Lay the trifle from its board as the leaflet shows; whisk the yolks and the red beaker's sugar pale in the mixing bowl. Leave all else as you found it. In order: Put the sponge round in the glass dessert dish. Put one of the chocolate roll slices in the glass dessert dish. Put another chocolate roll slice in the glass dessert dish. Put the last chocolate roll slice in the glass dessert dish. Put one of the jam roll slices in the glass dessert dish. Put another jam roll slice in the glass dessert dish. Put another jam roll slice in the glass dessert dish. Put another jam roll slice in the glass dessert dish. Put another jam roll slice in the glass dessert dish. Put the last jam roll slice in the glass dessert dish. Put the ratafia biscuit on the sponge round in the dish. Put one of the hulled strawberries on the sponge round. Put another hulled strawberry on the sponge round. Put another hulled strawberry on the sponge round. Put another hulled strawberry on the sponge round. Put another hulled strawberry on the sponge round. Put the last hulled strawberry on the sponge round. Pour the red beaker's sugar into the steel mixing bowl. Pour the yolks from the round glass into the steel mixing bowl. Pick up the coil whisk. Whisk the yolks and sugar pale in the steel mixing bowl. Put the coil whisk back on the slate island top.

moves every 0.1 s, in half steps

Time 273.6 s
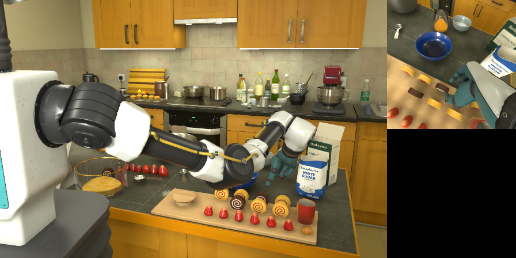C515 R560618508458590492527521594018t514524624i515570626m506544574r490540566l479539560e518574434

R479542504
R482538504
R483532503
R486522503
R490510499
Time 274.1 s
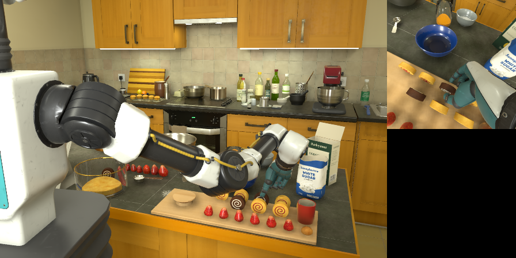C515 R557628510458590492527521594018t514523624i515570626m506544574r490540566l479539560e515578434

hold
R497496497
hold
hold
Rt501504501i500494500
hold
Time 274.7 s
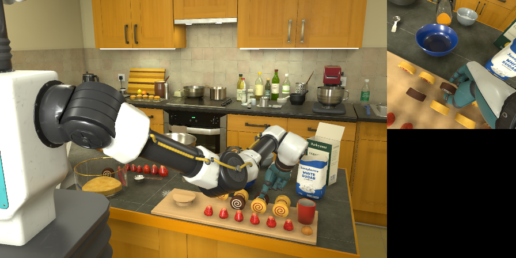C515 R557628510458590492527521594017t515524624i515569626m506544574r490540566l479539560e515579434

Rt501504501i500494500
Rt500505500i500494500
Rt500506500i500494500
Rt499506500i500494500
Rt500506500i501493500
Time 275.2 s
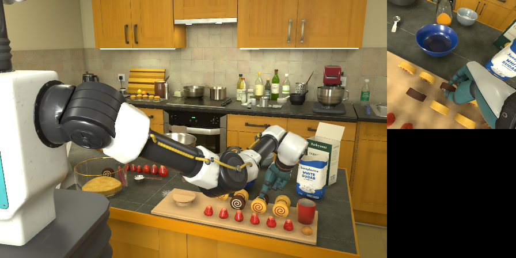C515 R557628510458590492527521594006t515531625i516561626m506544574r490540566l479539560e515579434

Rt500504498i501495498
Rt501508497i502491496m500500498r500500498l500500498
Rt501512496i502488495m500500497r500500497l501500497
R500484497m500500497
R507464493m500500497r500500497l501501497
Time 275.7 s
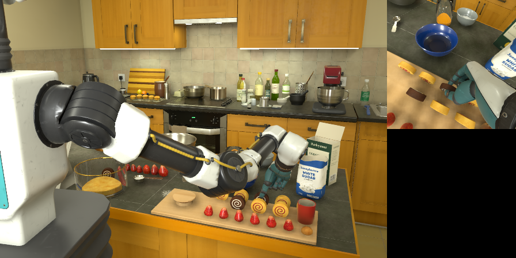C515 R557628510458590492527521594003t515533624i516558625m506544571r490540564l479539557e515578434

R500438500497504500500m500500497r500500497
R477416514491512506500m500500497l500500498
R443414533486520508500t502510497m500500497r500500497l500500498
R409430550480526511500
R388450560479530510500m500500497r500501497l500501498
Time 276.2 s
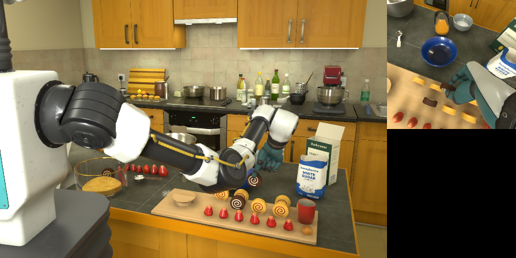C515 R548611516452587490537531588002t515534624i516557625m506544567r490540559l479540554e513578438

R382458565480534508500
R381466564482536507500m500500497r500501498l500501498
R382470563486538506500
R379474563489540506500
R379478563491542503500m500501499r499501499l500501499
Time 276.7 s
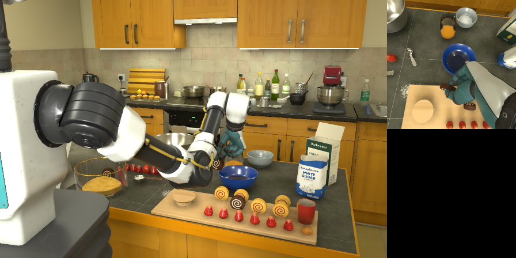C515 R518603532445583494560545567002t515534624i516557625m506544564r490541557l478541551e494583453

R378482564494546503500
R376488563497548503500
R378494561500548503500
R378498561503550503500
R394506551504544504500
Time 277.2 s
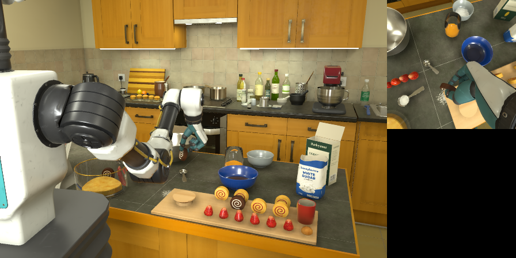C515 R487601549445582516580548536002t515534624i516557625m506545563r490542556l478542551e466584464

R415512539506536503500
R447512524504522501500
R474506511
R493498501501502501500
hold
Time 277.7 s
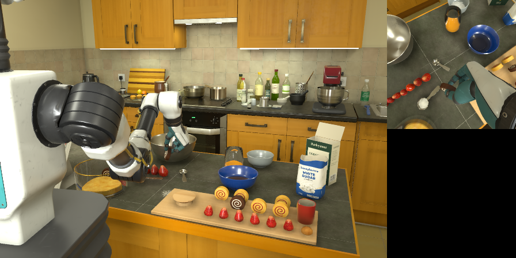C515 R475603556447580528585548522002t516534624i516557625m506545563r490542556l478542551e455584465

hold
hold
hold
B498502504
R499498499 B492506516
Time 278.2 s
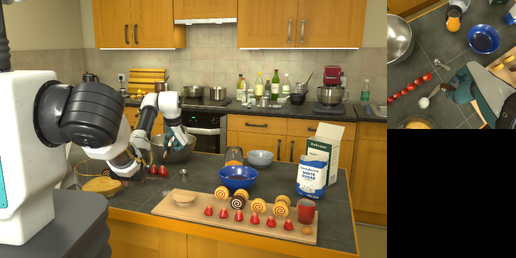C515 R474604556446580528584549523002t516534624i516557625m506545563r490542556l478542551e454584465

B484512533
B477518548
B471522559
B468523565
B468523564
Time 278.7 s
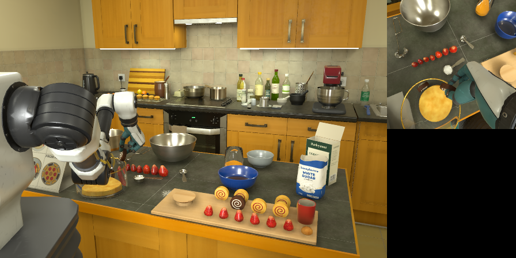C515 R427603553442580516578548540002t516534624i516557625m506545563r490542556l478542551e430584461

R506498500500502500500 B472521558
B477517548
B484512535
B492506517
hold
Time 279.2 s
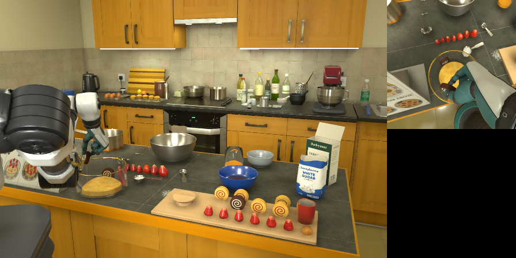C515 R399603546441580509572548550002t516534624i516557625m506545563r490542556l478542551e412584455

hold
hold
hold
hold
hold
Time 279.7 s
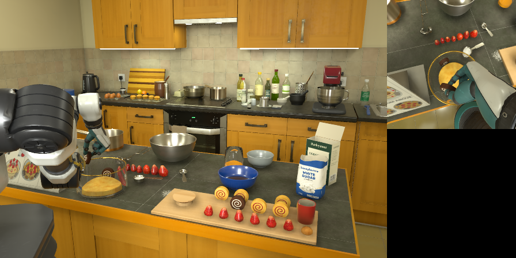C515 R400603546440580509572548549002t516534624i516557625m506545563r490542556l478542551e412584454

R499496496
hold
hold
hold
R485536490
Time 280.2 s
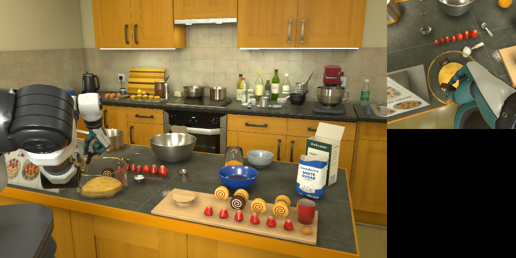C515 R400604547440580509572548549002t516534624i516557625m506545563r490542556l478542551e412584454

R470574481
R462594476
R468580481
R482564487
R492546494
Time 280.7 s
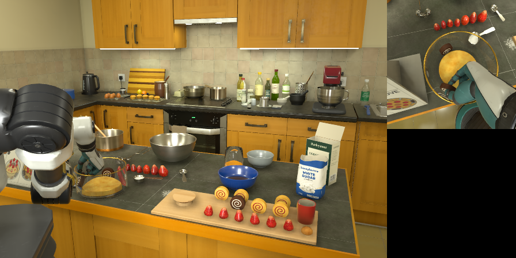C515 R394623543440580509572549549002t516534624i516557625m506545563r490542556l478542551e408591447

R500530497
R501520499
hold
R497502497t503509497r500501499
hold
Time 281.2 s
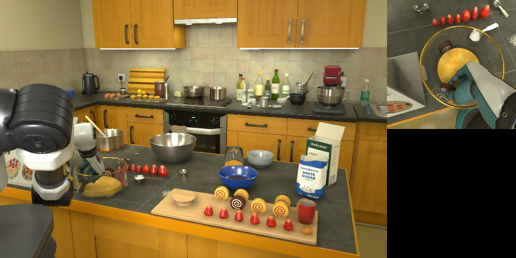C515 R394628543440580509572549549002t516534624i516557625m506545563r490543556l478542551e409592446

hold
hold
Rt500505499i501495498
Rt499500500i500499500
Rt500498500i500502500
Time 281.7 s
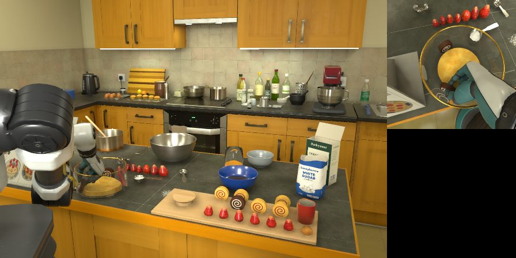C515 R394629543440580509572549549004t517533624i516559626m506545563r490543556l478542551e409592446

Rt500496500i499504500
Rt500496500
hold
Rt499500500i500503500m500499503r500498502l500499502
Rt499500500i500503500m500498504r500498504l500498504
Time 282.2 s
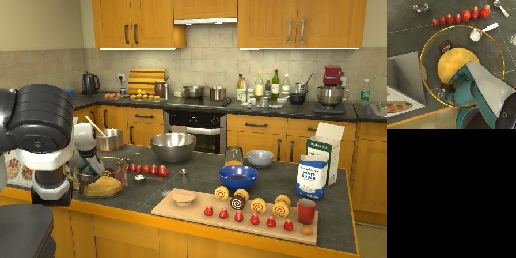C515 R394629543440580509572549549009t516529624i516563625m507544564r490542557l478542552e409592446

Rr500499504
Rm500500502r500500503l501499502
R499494499499498504500m500500502l501500501
R499492499496498510500
R499490501491500514500m500500501
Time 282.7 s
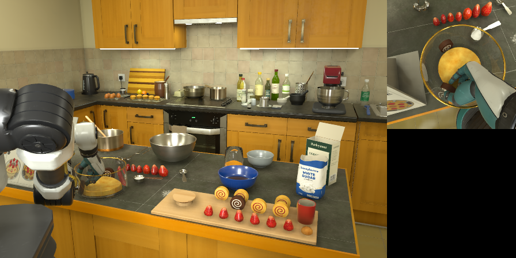C515 R394628543438578507570551549010t516529624i516565625m507543568r490541561l478540555e410592447

R499488501491500517500m500500502r500500502l500500501
R500490500493500513500l500500502
R499494499496500507500t499499500m500501503r500500502
Rm500501503r500500502l500500502
Rm500500502r500500502
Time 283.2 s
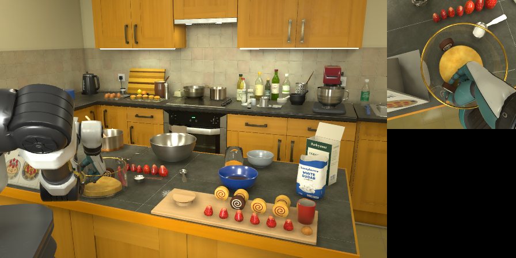C515 R394627543431572503565560546011t515528624i516565625m507544572r490541563l478540557e413590449

Rm500500502r500500502
Rm500500502l501500501
Rr500499501
R500496497r500499501
Rl500499501
R500496497
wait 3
R497496497t500504500i500495500
R496494496
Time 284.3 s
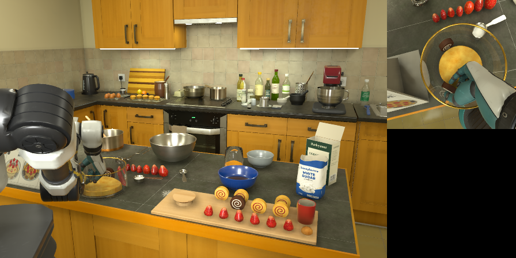C515 R394627543431572503565560546010t515529624i516564626m507544574r490540566l478539559e413590449

R494494494
R494490494i500497499
R497472497t500506499i501493498m500500498r500500498l501500499
R506448500t500501500i500498500m499500500r500500501l501500500
R528420500501498496500t500504499i500496499m500500499r500500499l500500499
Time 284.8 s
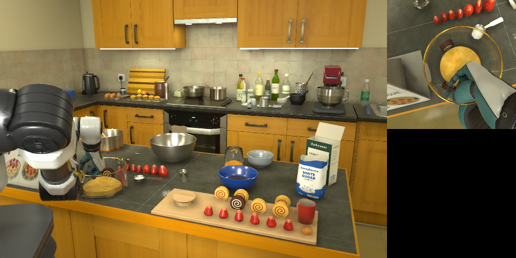C515 R394622543431572503565560546000t515535624i516556624m506544573r490540565l479539559e413590450

R557408498501494493500t500498501i500504501m500500502r500500501l500500501
R592428485502490487500
R616460473502486482500
R626486463500482477500i499502500
R626490460500482477500i499501500
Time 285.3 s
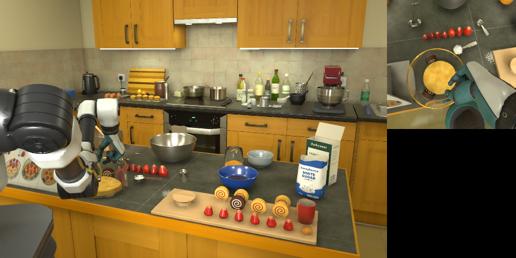C515 R414608540439579500568552552003t515533625i516560625m506544575r490540566l479539560e425591452

R626494460499480476500
R623494463500480475500
R623492463499480473500
R623492460497480475500
R625492461496478473500
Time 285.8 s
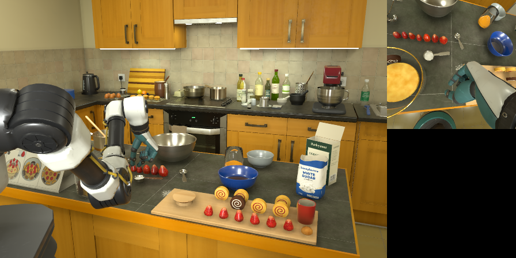C515 R451608529460591489567537564004t515533625i516560625m507544575r490540566l479539560e447594448

R625494461496478473500
R625494461493478473500
R625494461492476472500
R623494463492476472500
R622494461492476472500
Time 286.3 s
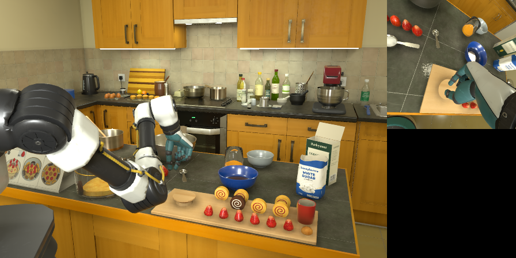C515 R484608520486597478560526576004t515533625i516560625m507544575r490540566l479539560e469591440

R623494463489474472500
R623494460488474470500
R622494461488474470500
R616496464486474472500
R596496470487478476500
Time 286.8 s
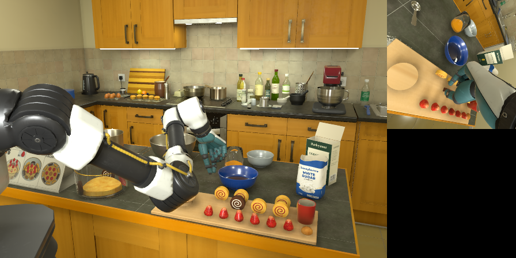C515 R517607511516593468547521586004t515533625i516560625m507544575r490540566l479539560e487584431

R569496477492484483500
R535496488496492490500
R511496494
hold
hold
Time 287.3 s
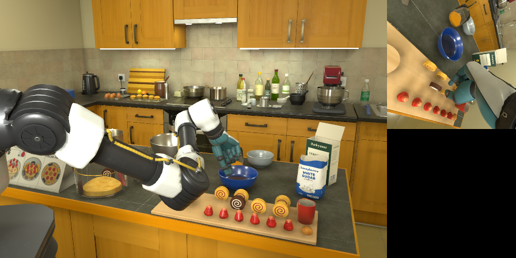C515 R527607508526590466542521588004t515533625i516560625m507544575r490540566l479539560e492581427

hold
R504516496t500494500i500506500
R511534492t500490500i500510500
R516544487500498500500
R516542487
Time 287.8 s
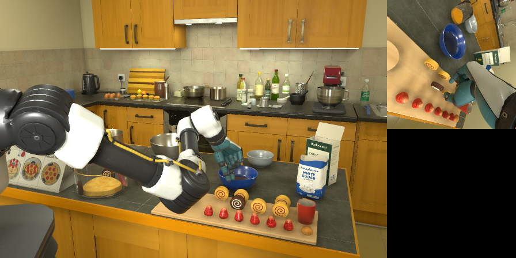C515 R529613507526590466542521588016t515525625i516569625m507544575r490540566l479539560e493582425

R514542489i499502500
R516542490500498500500
R514542492
R513542490
R511534492
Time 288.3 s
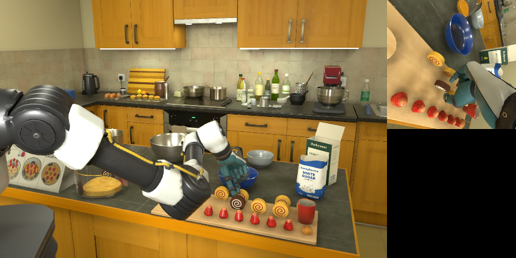C515 R534625505526590466541521589019t515523625i515570625m507544575r490540566l479539560e493584422

R509524494
R504510496
hold
hold
hold
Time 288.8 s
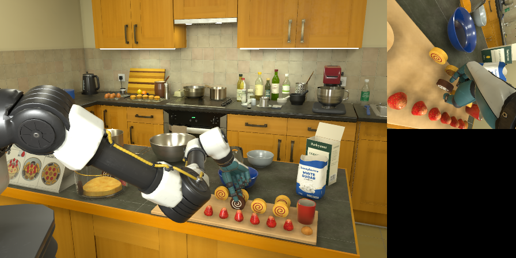C515 R535628504527590466541521589019t515523625i515570625m507544575r490540566l479539560e493585421

hold
hold
R497496500
hold
hold
hold
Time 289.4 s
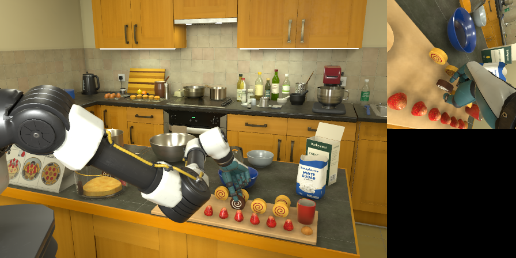C515 R535628504527590466541521589019t515523625i515570625m507544575r490540566l479539560e492585421

Rt500506500i500496500
hold
Rt500506500i500495500
Rt500505500i500495500
Rt500504500i500495500
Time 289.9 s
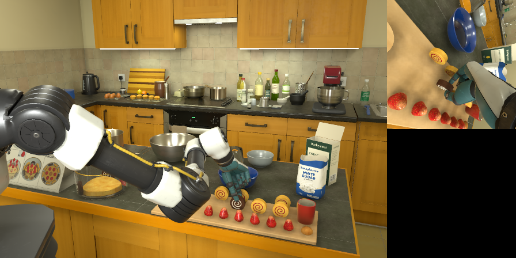C515 R535628504527590466541521589008t515531625i515564625m507544575r490540566l479539560e492585421

Rt500505500i501495500
Rt500505500i501495500
Rt500501500i500499500
Rt500505498i500495498m500500499r500500499l500500499
Rt501509497i501491497m500500497r500500497l500500497
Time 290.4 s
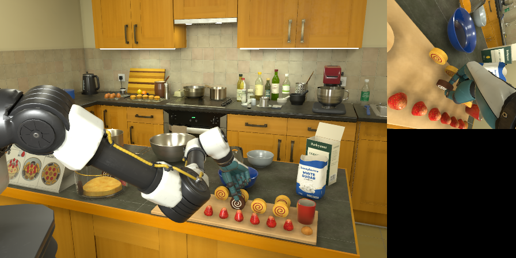C515 R535628504527590466541521589004t515534624i515561625m507544574r490540565l479539559e492585421

Rt501512496i502489496l501500497
Rt501510497m500500497r500500497
R493484499t501510497i502490497m500500497r500500497l501501498
R486466503m500500497l501500498
R469442511500498500500m500500497r500500497l500500498
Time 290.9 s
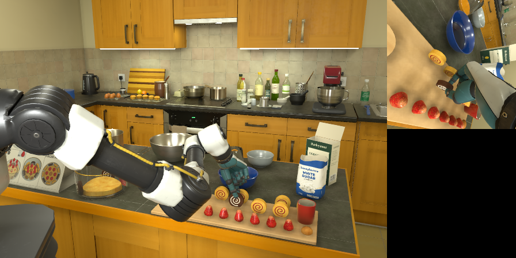C515 R533624505527590466541521589001t515536624i516560625m507544569r490540561l479540555e493585421

R440424522496492501500m500500497r500500497l500500498
R413424532493484504500
R391436540489476506500m500500497r500501498l500501498
R381452541487470504500
R374462543487466504500m500500497r500501498l500501498
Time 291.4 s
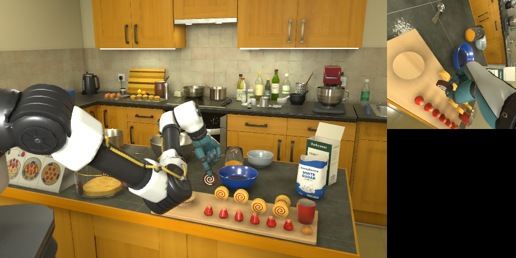C515 R513610512530589465526528593001t515536624i516560625m507544565r490540558l479540552e482587433

R374468543489464506500
R374472543489462506500
R375474541487460504500m500501499r499502499l500501499
R372476541489458503500
R371480540490458501500
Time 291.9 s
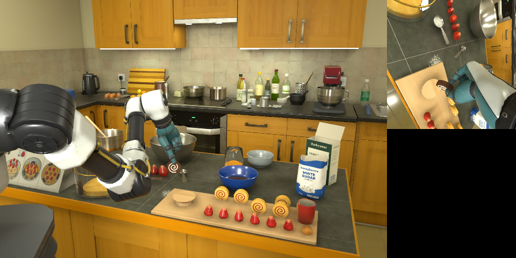C515 R478603525539586468489539592001t515536624i516560625m507545563r490542556l478542551e456589450

R370482541492456500500
R370484541493452499500
R371486540496450499500
R370492539497450497500
R371494537497450494500
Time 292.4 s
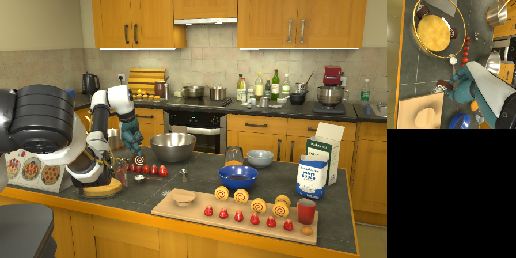C515 R449601535550584481457544579001t515536624i516560625m507545563r490543556l478542551e431584458

R371498537499448493500
R374502537500448492500
R387506533501452493500
R412510525501462493500
R446510514501476496500
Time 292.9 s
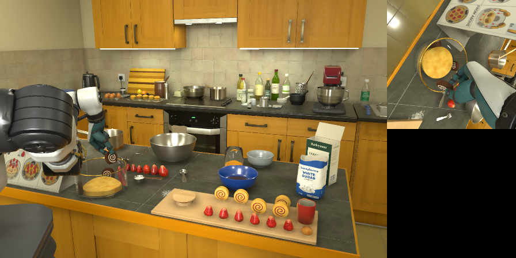C515 R418603545560580505431549553001t515536624i516560625m507545563r490543556l478542551e412577459

R476504504
hold
Rt502509497r500501500
hold
hold
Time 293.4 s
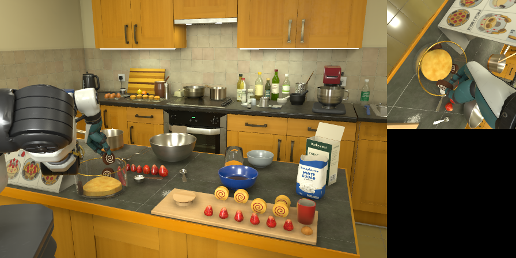C515 R417603546560580506429548552001t516536624i516560625m507545563r490543556l478542550e410576459

hold
hold
R499498496
hold
hold
hold
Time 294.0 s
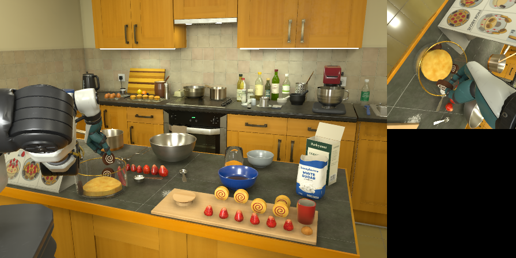C515 R417603546560580506429548552001t516536624i516560625m507545563r490543556l478542550e410577459

R510536490
R520574483
R527594479
R524580485
R514566489
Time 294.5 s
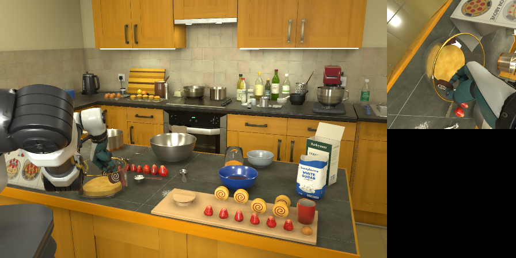C515 R422622542560580506430548552001t516536624i516560625m507545563r490543556l478542550e414586454

R503546494
R497530497
R497520497
R497508497
hold
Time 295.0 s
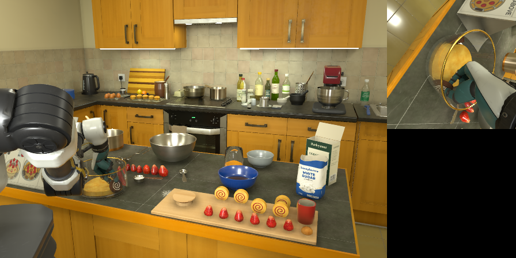C515 R422628542560580506430549552001t516536624i516560625m507545563r490543556l478542550e414588452

hold
Rt501506498i501492497
Rt500502499i500497499
Rt500499500i500501500
Rt500497500i500504500
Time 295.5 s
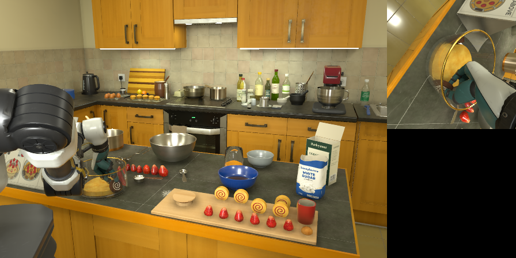C515 R422628542560580506430548552003t516535624i516560625m507545563r490543556l478542550e414588452

Rt500497500
hold
Rt500498500m500499502r500499501l500499501
Rt499497500i499501500m500499505r500500503l501497503
Rt499497501m500498507r500499505l500499504
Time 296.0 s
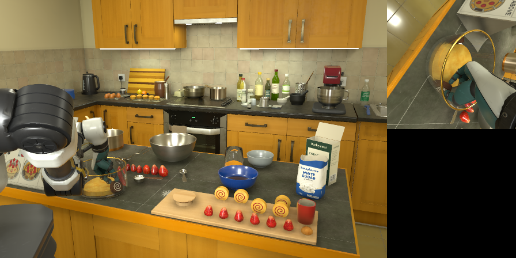C515 R422628542560580506430548552008t516530624i516564625m507544566r490543558l478540552e414588452

R499494499496500493500m500499507r500497505l500499503
R497492500492500486500i500501500m499501504r500498505l501499505
R497490500492500483500t500499500m499501503r500499504l501499504
R497490500490500484500m500500502l501500504
R499492499493500490500m500500502r500500502l500500502
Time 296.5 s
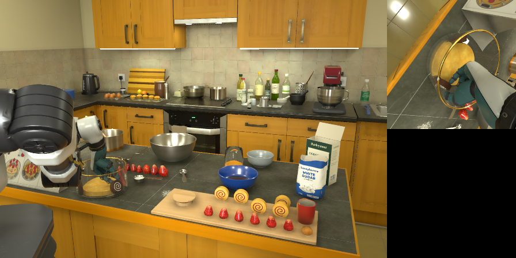C515 R423627543568573501436559548011t515528624i516566625m506543573r490540565l479539559e412583455

R499492499m500500502
Rr500500501
hold
hold
R499496496t500502500
R501494496t500505500i500497500
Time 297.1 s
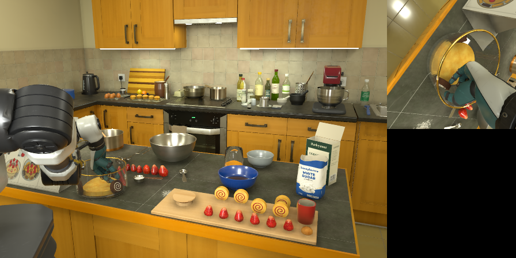C515 R423627542569573501436560548011t515529624i516566625m506543574r490540566l478539559e412582456

R503494494
R503490494
R499474496i500497500
R497448500t500503499
R506420503503508503500t500501500
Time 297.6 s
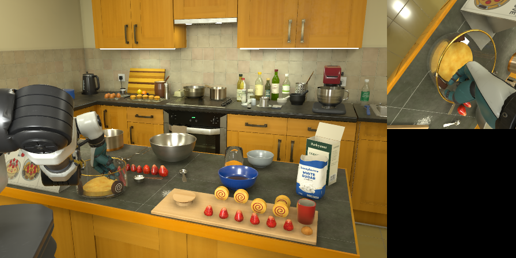C515 R423622542569573501436560548004t515534624i516562625m506544574r490540566l478539559e412582456

R523402503501520507500t500503499i500498499
R567426493503536514500t500498500i500501500
R606458483504550518500t500503499i500497499m500500499
R630486473504556521500t501506498i501493498m500500497r500500497l501501498
R636488473507558521500t501510497i501490497
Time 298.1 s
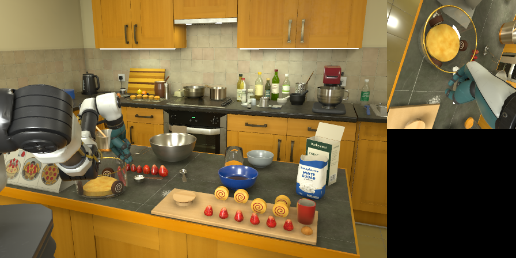C515 R442608540556581483448551569000t515537623i516558624m506544573r490540565l479539559e425581460

R630490473508558520500i501493498m500500497r500500497l501501497
R629490471510556518500t500504499m500500497r500500497l500500498
R629490471510554518500t500500501i500501500m500500497r500500497l500500498
R633490470511554517500t499492503i499507503m500500502r500499503l500500502
R632490469511552517500t499492502m500501503r500500505l500500503
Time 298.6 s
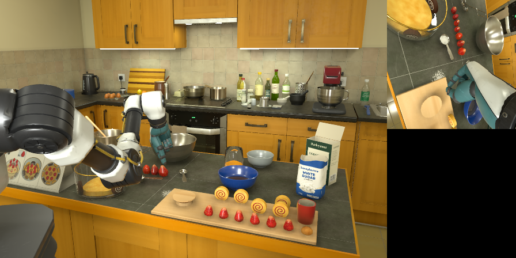C515 R475607533529590468480538590000t516540623i517555624m506544569r490540562l479540556e453583456

R633490467513552516500i499505502m500501503
R632490469514552514500m500500502l500500502
R630490467514550514500
R629490469514546514500l500499501
R625490467515544513500m500500501
